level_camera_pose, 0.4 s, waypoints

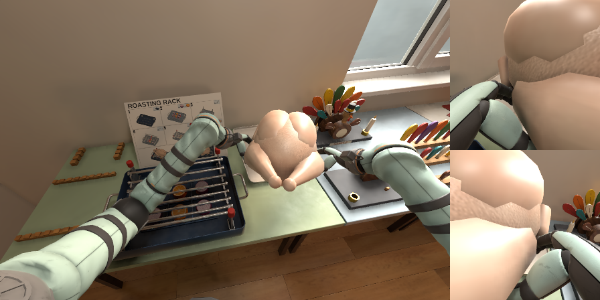R 249 426 362, -60 80 6, 17 6 98, 66, tips 24 2 104, 19 81 106, 7 80 105. L 74 425 413, 51 81 -28, -39 -7 -92, 66, tips 19 -1 104, 15 -80 105, 3 -80 104. Base. Head 16 37. Camera 626, -2 69 73, 100 3 0
R562606340440580506517506598066t500500500i500500500m500500500 L519606353551581472461493408066t500500500i500500500m500500500 B500500500 E500500

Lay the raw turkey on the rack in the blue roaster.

R560604340440580506516505599065t510500499i506490501m502508498 L520604352552581473460495409069t510501499i509502500m501497500 B443615400
